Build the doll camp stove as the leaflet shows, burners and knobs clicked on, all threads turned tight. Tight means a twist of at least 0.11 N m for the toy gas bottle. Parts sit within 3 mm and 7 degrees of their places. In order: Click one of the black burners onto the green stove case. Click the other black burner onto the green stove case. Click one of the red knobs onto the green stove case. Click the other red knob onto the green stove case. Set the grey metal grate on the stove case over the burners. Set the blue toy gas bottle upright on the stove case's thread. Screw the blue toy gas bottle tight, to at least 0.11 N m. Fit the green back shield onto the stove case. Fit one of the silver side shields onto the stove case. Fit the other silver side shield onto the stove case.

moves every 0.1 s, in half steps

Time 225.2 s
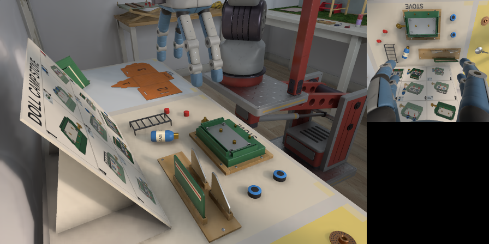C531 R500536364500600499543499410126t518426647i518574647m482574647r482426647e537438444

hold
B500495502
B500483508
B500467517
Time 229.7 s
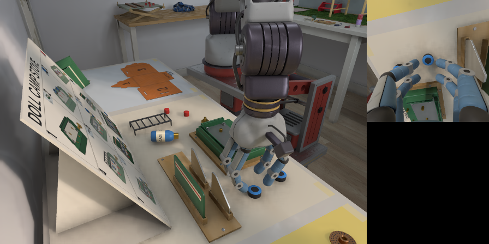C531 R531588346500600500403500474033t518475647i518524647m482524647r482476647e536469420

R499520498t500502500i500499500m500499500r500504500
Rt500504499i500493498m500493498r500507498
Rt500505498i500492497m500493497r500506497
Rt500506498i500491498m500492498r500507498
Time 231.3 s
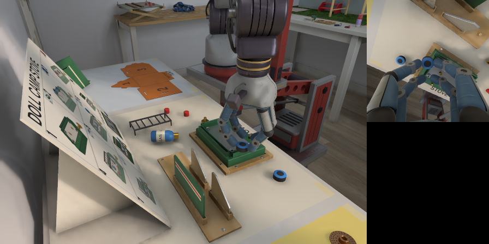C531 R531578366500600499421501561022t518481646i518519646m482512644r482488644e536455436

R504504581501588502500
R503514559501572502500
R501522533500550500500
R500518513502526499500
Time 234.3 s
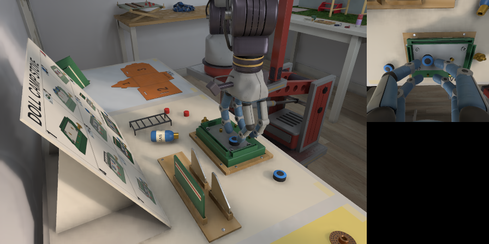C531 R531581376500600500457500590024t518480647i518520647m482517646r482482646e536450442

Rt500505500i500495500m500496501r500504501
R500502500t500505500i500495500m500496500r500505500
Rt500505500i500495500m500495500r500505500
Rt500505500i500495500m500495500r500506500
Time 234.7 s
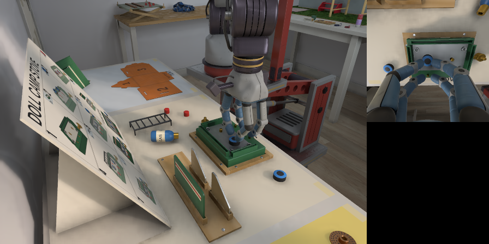C531 R531581376500600500457500590012t518486647i518514647m482513647r482488647e536450442

Rt500505500i500495500m500495500r500505500
Rt500505500i500495500m500495500r500505500
Rt500505500i500495500m500495500r500506500
R500502500t500505500i500495500m500495500
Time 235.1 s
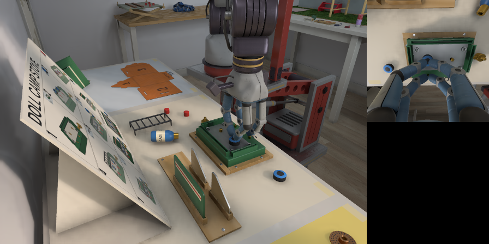C531 R531581376500600500457500590001t518492647i518509647m482508647r482493647e536450442

R500504500t500505500i500495500
R500508500t500504499i500494498m500493497r500507497
R500510500t500511495i500483492m500481491r500519491
R500512500t500512494i500482491m500481490r500519490
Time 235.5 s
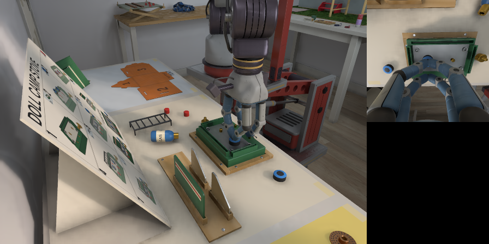C531 R531582376500600500457500590000t518495646i518507646m482506647r482494647e536451441

R501516502t500519489i500472483m500471482r500529482
R501520502500500500500t500521487i500469480m500467478r500532478
R501522502m500467479
R501522502i500469481m500468479r500532479
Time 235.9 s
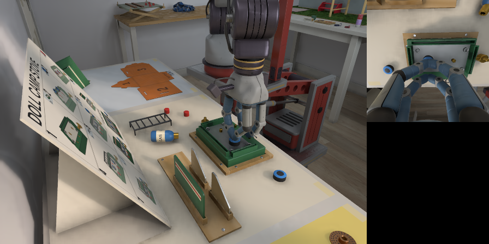C531 R531582376499600499457501590000t518497645i518506645m482505646r482495646e536451441

Rt500520489
hold
hold
R500524504
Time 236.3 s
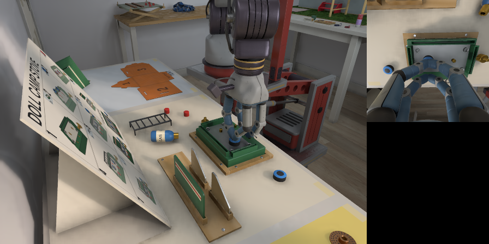C531 R531583376499600499457501590000t518497645i518506645m482505646r482495647e537451441

R500526504
R499528503
R501528502i500469482
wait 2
R499520503
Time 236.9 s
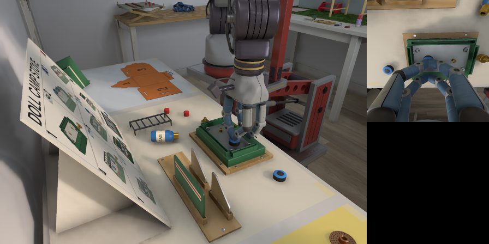C531 R531583376498600498457501590000t518497645i518506645m482505646r482495647e537451441

R499510503t500519489i500470482
R501496502t500510494i500480489m500480487r500520487
R505484497t500492500i500502498m500502497r500498497
R526480471501494497500t500480501i500518501m500518500r500481500
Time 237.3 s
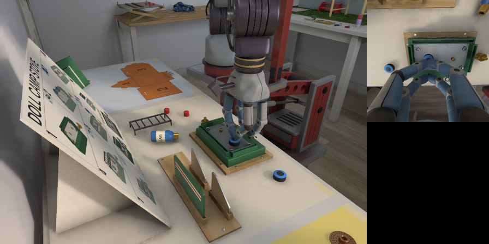C531 R532581376500600500457500590000t518492645i518506644m482507645r482494645e537451442

R552484444502488499500t500480501i500520502m500520501r500480501
R572494422500482500500
R579498414500482500500
R564514429500484500500
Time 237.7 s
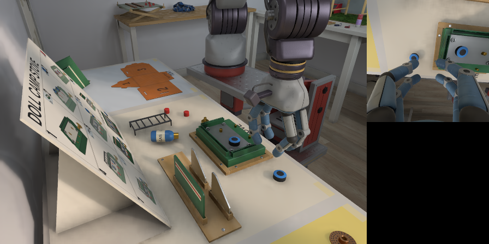C531 R547579360499600500446499584034t518474646i518525647m482525647r482475647e543456434

R544528450500486500500
R521524476
hold
R500500500
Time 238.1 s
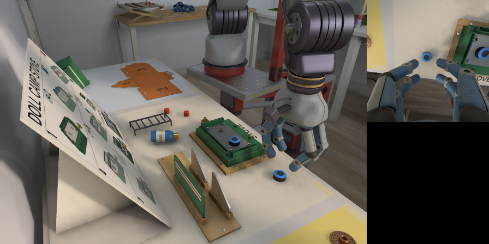C531 R551583355499600500442499582035t518474646i518525647m482525647r482475647e546461428

hold
R500504500
R499520498
R498538496t500501500i500498500m500498500r500502500
R498544496t500505500i500494500m500495500r500506500
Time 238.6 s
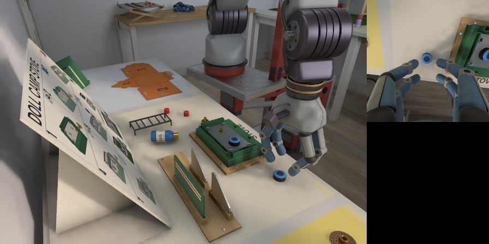C531 R551587355500600500443499582035t518474646i518525647m482525647r482475647e546463426

R501538497t500508500i500491500m500491500r500509500
R501522497t500510500i500494500m500493500r500505500
Rt500504500i500494500m500495500r500506500
Rt500501500i500497499m500499500r500501500
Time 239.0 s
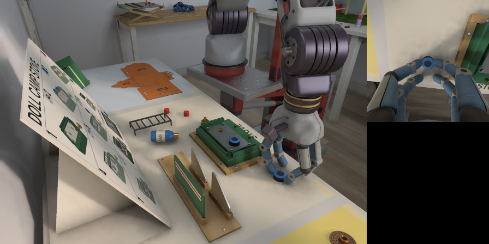C531 R551592354499600500443500582022t518481647i518520647m482517647r482482647e547466424

R498502501499500498500t500503498i500491497m500495498r500506498
Rt500505498i500490496m500493497r500507497
Rt500507498i500490497
Rm500496499
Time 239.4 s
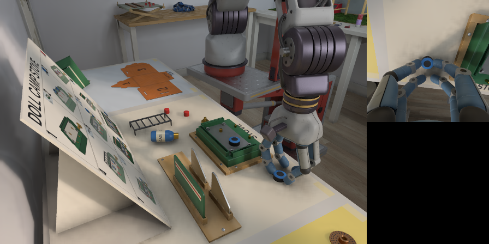C531 R551592354500600500443500582021t518481646i518518646m482512644r482489644e546465424

Rt500506498
R501498502
R501490502
R499476503
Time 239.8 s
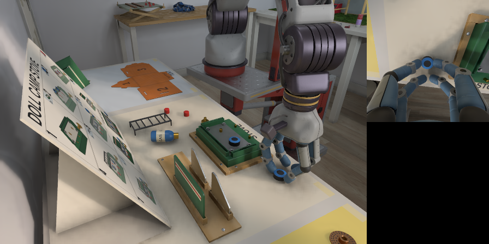C531 R551591355500600500443500582021t518481647i518518647m482510644r482490644e546465424

R489454514500502500500
R476438532500506500500
R459432552500510500500
R450440569500512500500
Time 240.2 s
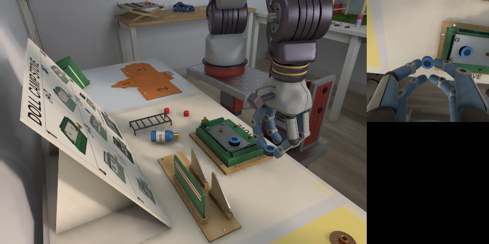C531 R545578363500600499447501585021t518481647i518518647m482510644r482490644e543457433

R442468579501512502500
R438500588501512502500
R434520590502512499500
R437522587502510499500
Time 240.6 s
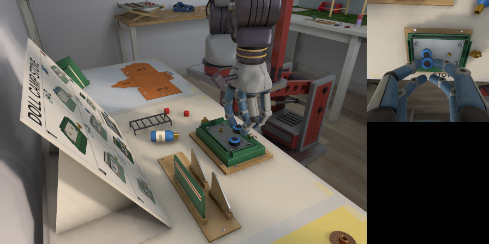C531 R532578381501600499454501589021t518481647i518518647m482510644r482490644e537448445

R448524570501508502500
R465520550501506502500
R482514527
hold
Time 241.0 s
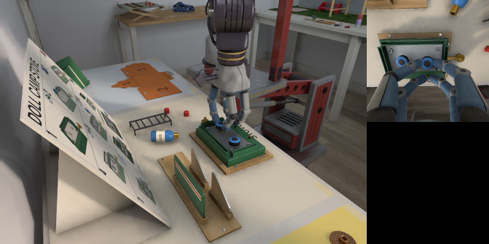C531 R525582390500600500457500590021t518481647i518518647m482510644r482490644e533446449

hold
hold
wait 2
R499500498
hold
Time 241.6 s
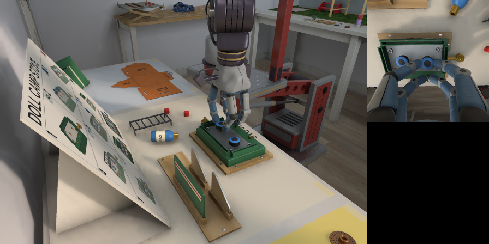C531 R525582389500600500457500590021t518481647i518518647m482510644r482490644e534446449

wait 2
R502502499
R503504501
R501508502
R498510501
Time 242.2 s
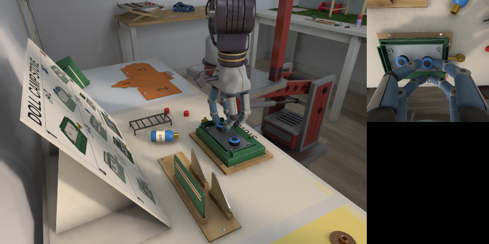C531 R525583389500600500457500590021t518481647i518518647m482510644r482490644e534447448

R500510500
R500508500
hold
hold
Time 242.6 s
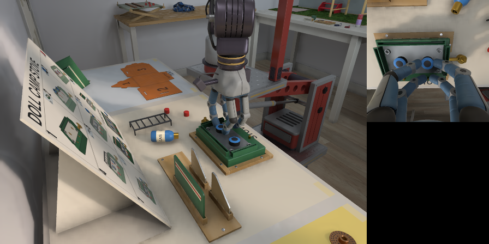C531 R525584390500600500457500590021t518481646i518518647m482510644r482490644e533447447

hold
Rt500505498i500494498
R500502500t500502500i500498500
Rt500499500i500501500
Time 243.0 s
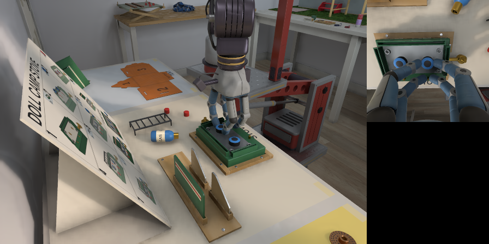C531 R525584389500600500457500590022t518481646i518519647m482510644r482490644e533447447

Rm500501500r500499500
Rt500499500m500502500r500498500
Rt500499500i500501500
R500494500t500497500i500503500m500504500r500496500
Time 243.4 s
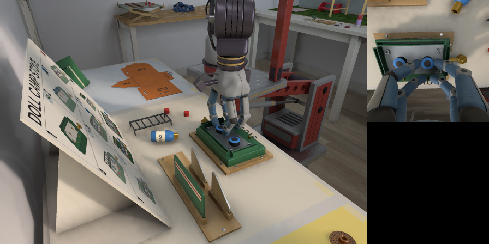C531 R525585390500600500457500590025t518479647i518520647m482511644r482489644e533447447

R500486500t500496499i500504499m500504500r500496500
R502482499t500498500i500503500m500506501r500494501
R501484497t500503500i500497500m500503503r500497503
R501488497i500495500m500500502r500500502
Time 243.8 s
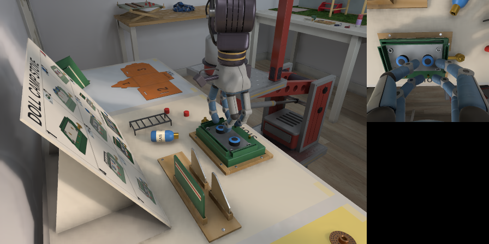C531 R525582389500600500457500590030t518477647i518523647m482517645r482483645e534446449

R500494500t500505500i500494500
Rt500505500i500494500m500495500r500504500
R500502500t500505500i500495500m500495500r500504500
R500502500t500505500i500494500r500504501
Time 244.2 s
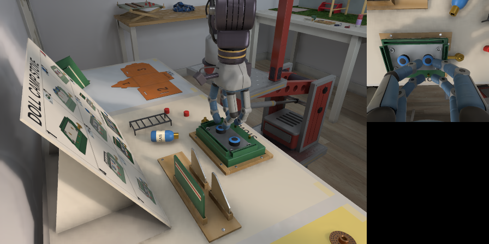C531 R525581389500600500457500590017t518483647i518516647m482513647r482486646e534446449

Rt500505500i500494500m500495500r500504500
Rt500505500i500494500m500495500r500505500
Rt500505500i500494500m500495500r500505500
Rt500505500i500494500m500495500r500505500
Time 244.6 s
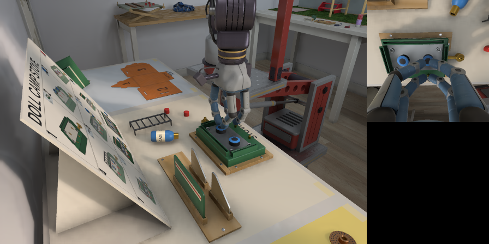C531 R525581389500600500457500590004t518489647i518509647m482508647r482491647e534446449

R500504500t500505500i500495500r500505500
R500506500t500505500
R500510500t500505498i500492496m500492496r500508496
R500514500t500508496i500486494m500486494r500513494
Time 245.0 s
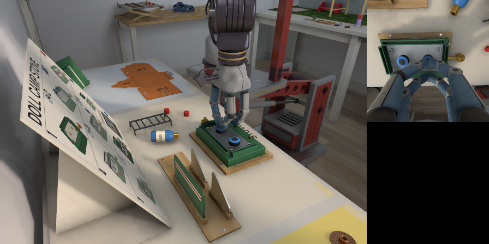C531 R525582389500600500457500590000t518493647i518506647m482507647r482494647e534446449

R500518500t500504498i500492497m500492497r500507497
R500522500t500510495i500484492m500483492r500516492
R500528500t500518491i500473485m500473484r500527484
R500530500t500522488i500467480m500467479r500533479
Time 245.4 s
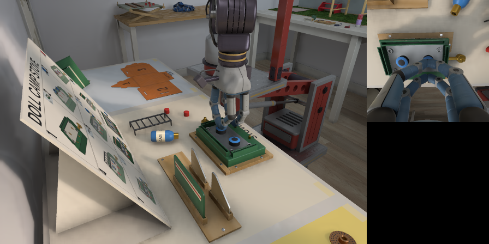C531 R525583389499600499457500590000t518495646i518505646m482505647r482494647e534447448

R499530503i500468481m500468479
hold
R499530503503500496500
hold
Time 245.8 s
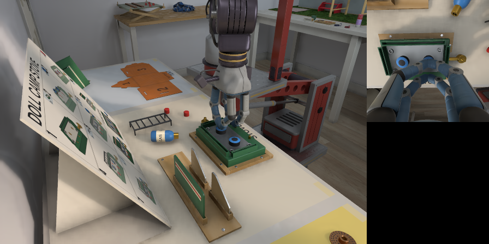C531 R525583389498600498457501590000t518496645i518505645m482505647r482495646e534447448

R499528503
R499520503
R499510503t500520489
R499498503t500513493i500477488m500477486r500523486
R498484505503502496500t500498499i500498497m500497496r500503496
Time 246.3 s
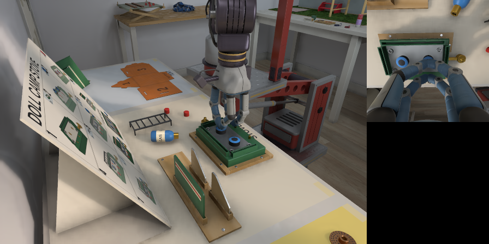C531 R525582389499600499457500590000t518495646i518504646m482505647r482495647e534446449

R484478526501512497500t500486501i500514501m500514500r500487500
R468482552500526500500t500485501i500517501m500516500r500485500
R452496577500538500500i500515502
R443506590500542500500r500492501
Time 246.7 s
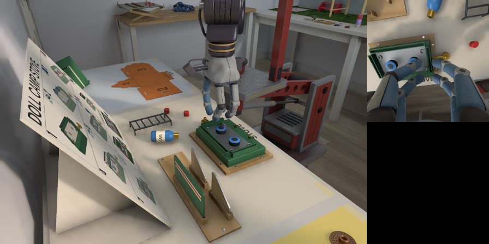C531 R519579399500600499473501596022t518480647i518518647m482518646r482482646e531443456

R439514599502542499500
R442516597502542499500
R449514580501536502500
R461510560501528502500
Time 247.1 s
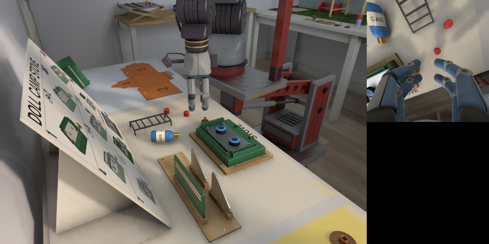C531 R507582418500600499502501600026t518479647i518521647m482521646r482479647e526440465

R479506533
R493502513
R499500503501500502500
R500500500
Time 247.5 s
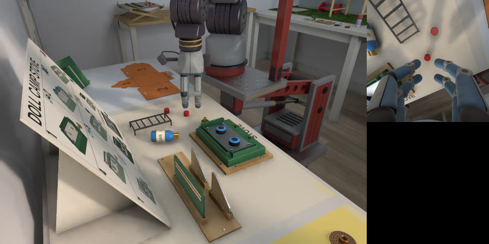C531 R504583423500600500508500600026t518479647i518521647m482521646r482479647e525439467

hold
R500502500
R500518500
R501538497t500502500i500498500m500499500r500502500
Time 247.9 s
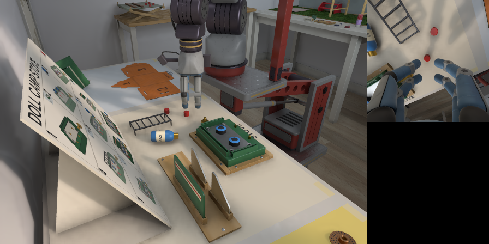C531 R504584423500600500508500600026t518479647i518521647m482521646r482479647e524440465

R501546497t500505500i500495500m500496500r500505500
R500538500t500505500i500494500
R500522500t500505500i500494500m500495500r500505500
Rt500505500i500494500m500495500r500505500
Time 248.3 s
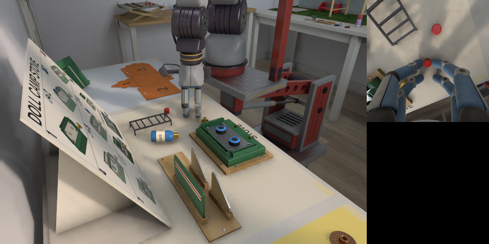C531 R504592422500600500508500600016t518484647i518516647m482517646r482484647e521443458

Rt500505500i500494500r500505500
R500502500t501500500i500499499m500495500r500505500
R500502500t500502499i500496499m500499500r500501500
Rt500506497i500491496m500495498r500505497
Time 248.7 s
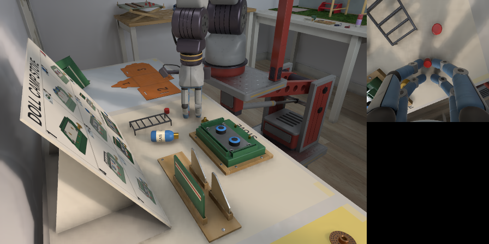C531 R504592422500600500508500600014t518485647i518515647m482513646r482489647e521443458

Rt500508497i500490496m500494497r500506497
hold
R500498500m500497499
R500490500i500491497
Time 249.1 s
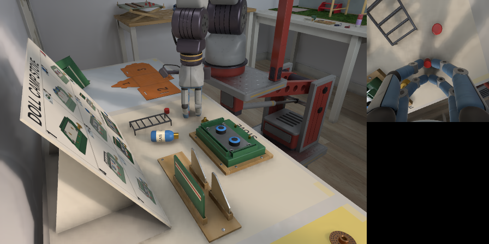C531 R504592422500600500508500600012t518486647i518514647m482508644r482493644e521443458

R503478496
R526470476500488500500
R553466450500474500500
R576464429500464500500
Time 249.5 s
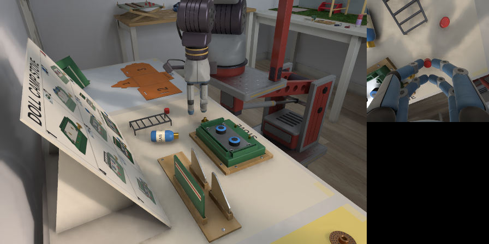C531 R510587417499600500499500600013t518486647i518514647m482508644r482494644e526441461

R587458419499460498500
R591458415501458497500
R589464416501458497500
R573494433499464498500
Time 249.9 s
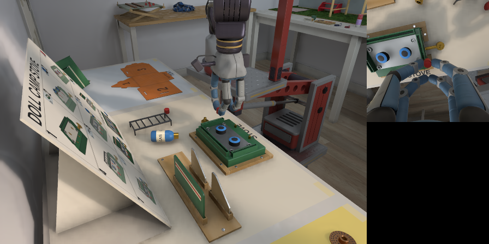C531 R528578400500600500470500595013t518486647i518514647m482508644r482494644e535442458

R550522454499472498500
R524526476500484500500
R509512491
hold
